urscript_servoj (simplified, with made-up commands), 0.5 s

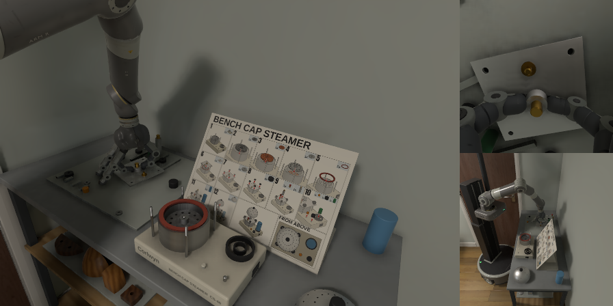R joints -10 61 39 99 -75 47 -105, 500 362 822, 7 1 -100, -100 4 -7, 22, tips 0 -24 157, 30 120 161, 0 21 159, -30 121 160. Torso joints 832. Base. Camera 282 -511 1342, 51 73 -45, 84 -54 7
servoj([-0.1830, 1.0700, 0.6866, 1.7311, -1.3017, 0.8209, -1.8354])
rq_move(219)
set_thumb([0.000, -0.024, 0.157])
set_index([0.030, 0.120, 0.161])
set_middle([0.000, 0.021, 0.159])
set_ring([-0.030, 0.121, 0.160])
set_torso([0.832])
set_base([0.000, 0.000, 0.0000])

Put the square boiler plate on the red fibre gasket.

servoj([-0.1722, 1.0416, 0.7026, 1.7430, -1.2841, 0.8379, -1.8539])
rq_move(245)
set_thumb([0.000, -0.005, 0.147])
set_index([0.030, 0.105, 0.171])
set_middle([0.000, -0.008, 0.141])
set_ring([-0.030, 0.106, 0.171])
set_base([0.000, 0.000, -0.0005])
